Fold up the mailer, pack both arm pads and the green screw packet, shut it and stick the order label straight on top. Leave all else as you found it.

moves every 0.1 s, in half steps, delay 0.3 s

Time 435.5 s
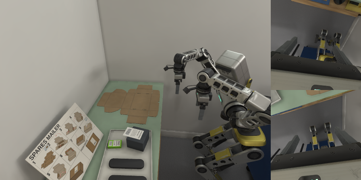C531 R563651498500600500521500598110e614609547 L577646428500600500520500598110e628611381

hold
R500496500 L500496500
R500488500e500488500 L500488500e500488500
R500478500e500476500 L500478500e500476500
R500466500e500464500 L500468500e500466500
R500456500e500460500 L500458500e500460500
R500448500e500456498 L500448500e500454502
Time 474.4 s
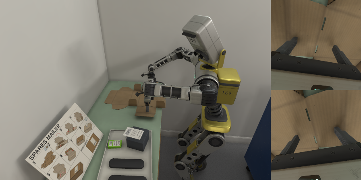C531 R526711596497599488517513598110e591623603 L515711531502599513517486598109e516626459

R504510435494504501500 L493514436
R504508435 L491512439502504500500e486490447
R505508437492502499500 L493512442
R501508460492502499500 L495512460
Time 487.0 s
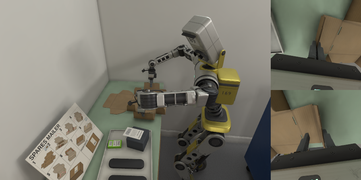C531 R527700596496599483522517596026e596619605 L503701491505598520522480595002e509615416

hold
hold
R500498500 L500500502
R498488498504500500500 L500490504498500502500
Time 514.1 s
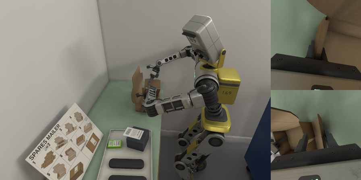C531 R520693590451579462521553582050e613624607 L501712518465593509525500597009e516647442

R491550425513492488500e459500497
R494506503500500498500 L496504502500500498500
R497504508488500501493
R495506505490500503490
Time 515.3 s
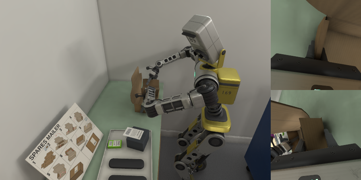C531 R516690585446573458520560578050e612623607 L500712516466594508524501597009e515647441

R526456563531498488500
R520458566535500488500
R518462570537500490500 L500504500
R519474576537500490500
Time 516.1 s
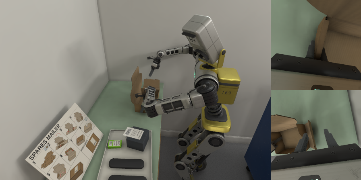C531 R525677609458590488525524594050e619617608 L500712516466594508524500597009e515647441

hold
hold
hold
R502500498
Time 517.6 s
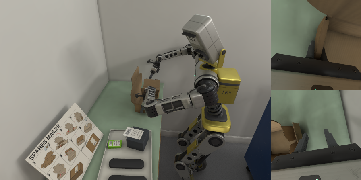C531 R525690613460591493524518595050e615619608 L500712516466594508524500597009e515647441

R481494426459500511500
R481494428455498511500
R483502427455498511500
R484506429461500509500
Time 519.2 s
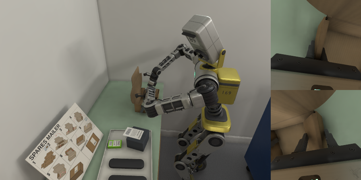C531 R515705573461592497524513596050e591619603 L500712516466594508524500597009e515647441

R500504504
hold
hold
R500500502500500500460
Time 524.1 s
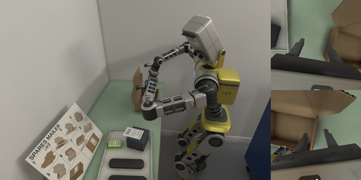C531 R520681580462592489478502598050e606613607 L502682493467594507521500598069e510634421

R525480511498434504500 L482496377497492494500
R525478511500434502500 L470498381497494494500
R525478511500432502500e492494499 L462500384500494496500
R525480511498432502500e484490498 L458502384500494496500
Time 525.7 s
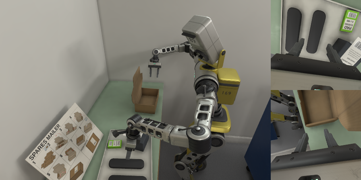C531 R532671585489590458403500525050e609613607 L480687399479598501506500600069e551621360

hold
L500498500
L502496500
hold
hold
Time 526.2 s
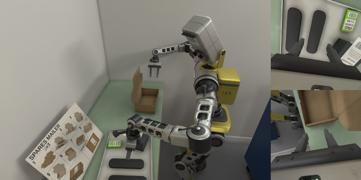C531 R532671585489590458403500525050e609613607 L480687399478598501506500600069e551621360

hold
L498540498500500500510
L498580498500502500500
L498594498
L498582498
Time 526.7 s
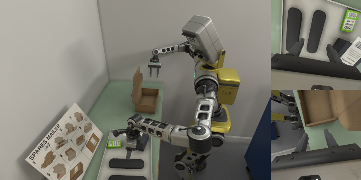C531 R532671585489590458403500525050e609613607 L480686399478598501506500600069e552621360

L500564498e481510510
L500546500
L498522500
hold
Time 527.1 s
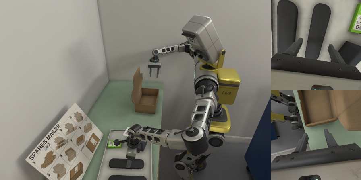C531 R532671585489590458403500525050e609613607 L479704398479598501506500600079e548625361

hold
hold
L500500500
L500500500500500500460
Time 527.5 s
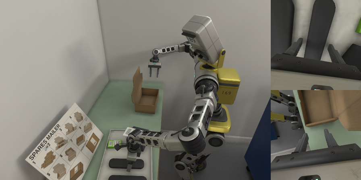C531 R532671585489590458403500525050e609613607 L479710398478598501506500600079e546626363

L500500500500500500460
L500498500500500500460
L500498500500500500490
L500500500500500500490
L500498500500500500490
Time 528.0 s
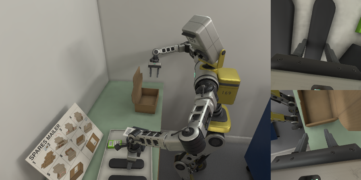C531 R532671585489590458403500525050e609613607 L479710398478598501506500600055e546626363

L500486500
L500442500
L500396502500502500500
L505376509500506500500
L511382523500514500500
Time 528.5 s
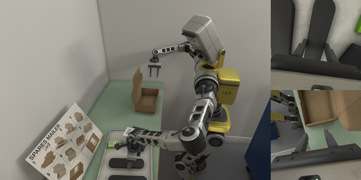C531 R531671585489590458403500525050e609613607 L479708398479598501506500600055e547626362

L521416558498534500500
L533454593498554500500
L539482612500564500500
L542494616500568500500
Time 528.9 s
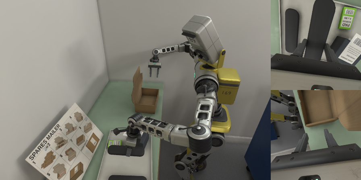C531 R532671585489590458403500525050e609613607 L482682404478598503519501598055e551621360

L542498616500568498500
L542500616500568498500e446512535
L544500614500568500500e443512543
L544498614500568500500e439512549
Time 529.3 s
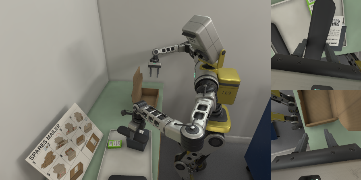C531 R532671585489590458403500525050e609613607 L489679426482598511559502581055e546622362

L544500616500564500500e433514564
L542500618500560500500e431518579
L536502621500550500500e432516589
L531504623502538500500e436516604
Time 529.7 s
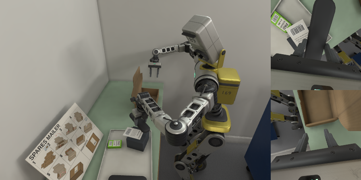C531 R532671585489590458403500525050e609613607 L498679450490598518591501542055e533625372

L527506624502530500500e444514609
L527506624500526500500e453512614
L524506622500524500500e464510619
L524506622502524500500e476508620
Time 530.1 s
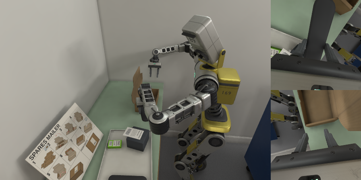C531 R532671585489590458403500525050e609613607 L506680477497598520600501509055e518629391

L525504624502524500500e486504622
L525506624502524500500
L522516622502520500500
L518526619502514500500
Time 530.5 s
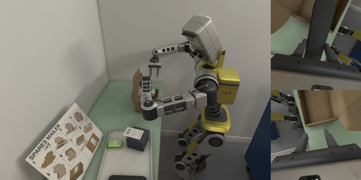C531 R531671585489590458403500525050e609613607 L511682503501598520599501489055e510631417

L513548609500508502500
L509570594
L505596556502500500500
L499608522e525546525
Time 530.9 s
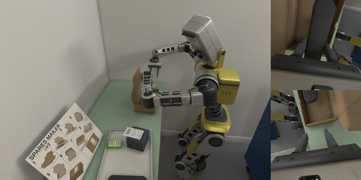C531 R532671585489590458403500525050e609613607 L516686530505598519597500476055e512633444

L494590503
L496558498
L498530496
hold
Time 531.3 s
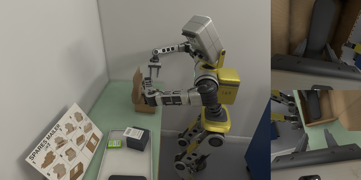C531 R531671585489590458403500525050e609613607 L517707540505598519597500475055e519641458

hold
L498506498500498500514
hold
hold
L500492498
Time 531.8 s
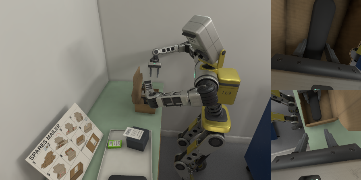C531 R532671585489590458403500525050e609613607 L517711540505598520597501475055e520645459

L503448492
L505400487
L505378477500498500500
L504386463498494500500
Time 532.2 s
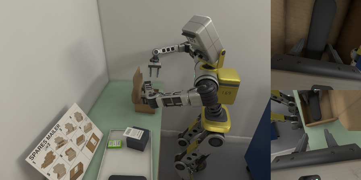C531 R532671585489590458403500525050e609613607 L517711540504598520597501476069e520645458

L490422429498482500500e468458431
L478460396500470500500e468476397
L471482376500464500500
L471490375500462498500
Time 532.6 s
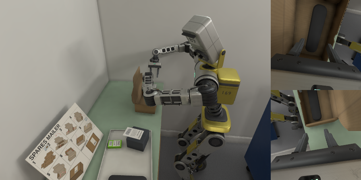C531 R532671585489590458403500525050e609613607 L518689535503598520597501478069e514635452

L471494375500462498500
L471496373500462498500
L471494373498462498500e522490375
L471494373498462500500e532486379
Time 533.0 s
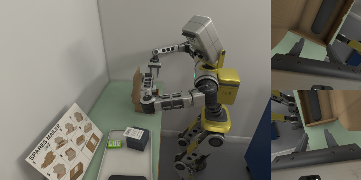C531 R532671585489590458403500525050e609613607 L513682511498598521600502502069e509632428

L471494373500462500500e544484380
L471496373500460498500
L471496375500458498500
L473498374498458500500
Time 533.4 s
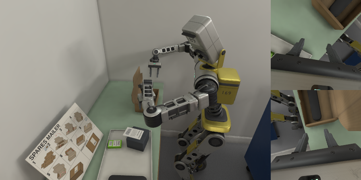C531 R532671585489590458403500525050e609613607 L507681484492598520596502529069e514630401

L473500374498456500500
L473500374500456500500
L473500372500456500500
L473500372500456500500
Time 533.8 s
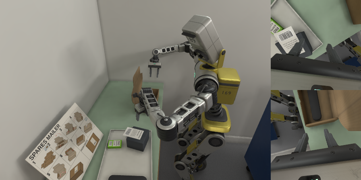C531 R532671585489590458403500525050e609613607 L501680457487598517582501557069e527627378

L471500375500454500500
L473500374500454500500
L473500372498456500500
L473500372500456500500
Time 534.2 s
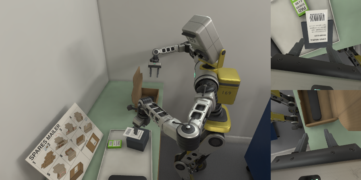C531 R532671585489590458403500525050e609613607 L495680430482598512559501581069e545623363

L473502374500456500500
L473506376500460500500
L474524380498472500500e519498492
L475540392498484500500e507504495
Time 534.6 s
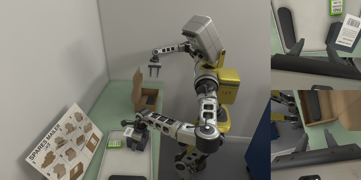C531 R532671585489590458403500525050e609613607 L489680402479598506529500596069e559618357

L484530433e502504500
hold
hold
hold
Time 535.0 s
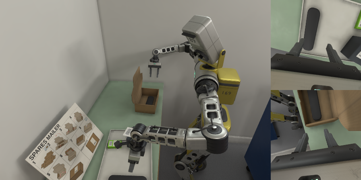C531 R531671585489590458403500525050e609613607 L483686374479598501506500600069e563617355

L496542500500500500505
L494580501
L494592501
L496582500
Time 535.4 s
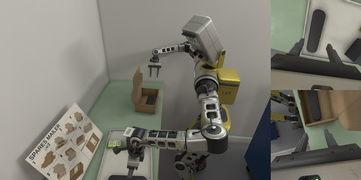C531 R532671585489590458403500525050e609613607 L483686374478598501507501600069e563617355

L498564500
L500546500
L500524500
hold
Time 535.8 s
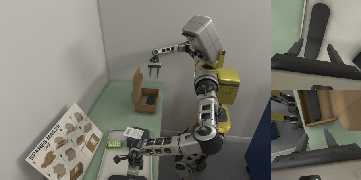C531 R532671585489590458403500525050e609613607 L482704374479598501507501600074e557620357

L500500500500498500500
hold
hold
L500498500500500500460
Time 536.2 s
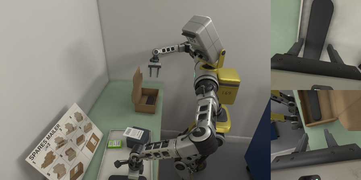C531 R532671585489590458403500525050e609613607 L482710374478598501507501600074e555622358

L500498500500500500460
L500498500500500500460
L500500500500500500490
L500498500500500500490
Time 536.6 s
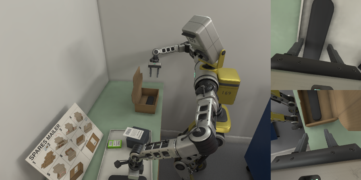C531 R532671585489590458403500525050e609613607 L482710374478598501506501600065e555622358

L500486500500500500490
L500442500
L502396502
L503374510500504500500
L507380525500512500500
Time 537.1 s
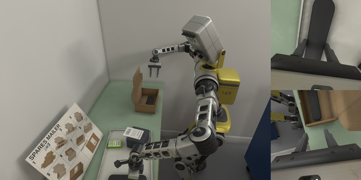C531 R531671585489590458403500525050e609613607 L482709374479598501506501600055e555621358

L513416563500528500500
L522456602500542500500
L529484624500552500500
L529494627500554500500
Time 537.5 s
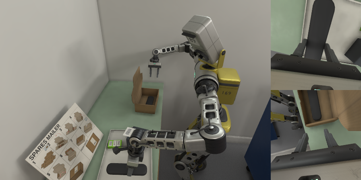C531 R532671585489590458403500525050e609613607 L483685376478598501510501600055e562617356

L531500627500554500500
L531500627500554500500
L531500627500556498500e439520525
L529500627500556498500e428516535
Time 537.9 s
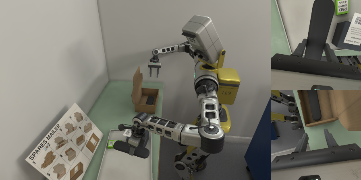C531 R532671585489590458403500525050e609613607 L488679400480598508544501590055e559618357

L529498627500554500500
L531498625502554500500
L533500625502552500500
L531500625500550500500
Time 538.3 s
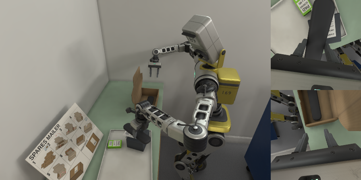C531 R532671585489590458403500525050e609613607 L495679431486598515579501561055e542623365

L531500625500546500500
L529502625500540500500e427514599
L527504626500532500500e434510608
L525506626502528500500e445510615
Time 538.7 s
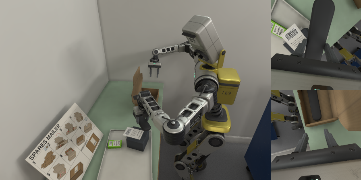C531 R532671585489590458403500525050e609613607 L501679455493598519595501530055e529626376

L525506624502526500500
L525506624502524500500
L525506626502524500500
L527508624500524500500
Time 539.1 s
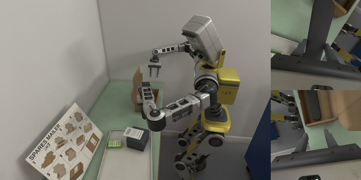C531 R531671585489590458403500525050e609613607 L507681482498598520600501505055e514629400

L525510624500524502500
L520516622502520502500e512504619
L516532619502512500500e523508614
L511550609502506500500e533516607
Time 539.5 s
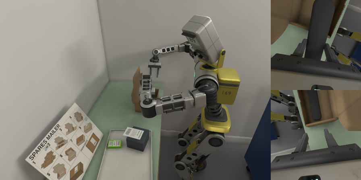C531 R531671585489590458403500525050e609613607 L513682509502598519599500486055e509632426

L507580576
L501602540
L498590514
L496558502
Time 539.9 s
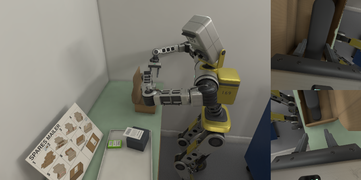C531 R532671585489590458403500525050e609613607 L517689535505598519597500475055e514634452

L498528496
L498510496
hold
hold
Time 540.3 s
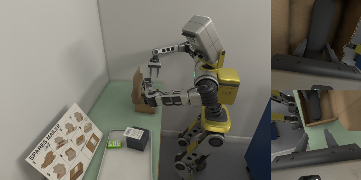C531 R532671585489590458403500525050e609613607 L517707540504598520597501475055e519643458

L498508496498500500514
L498506496
hold
L500494498
L505452491
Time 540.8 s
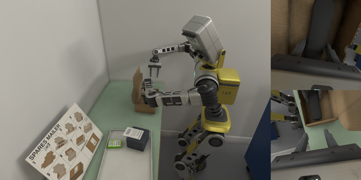C531 R532671585489590458403500525050e609613607 L517707540504598519597501475069e519643458

L506408485502498500500
L504392467500494500500e470448463
L500404448498488498500e470452449
L486438419498478498500e469466423
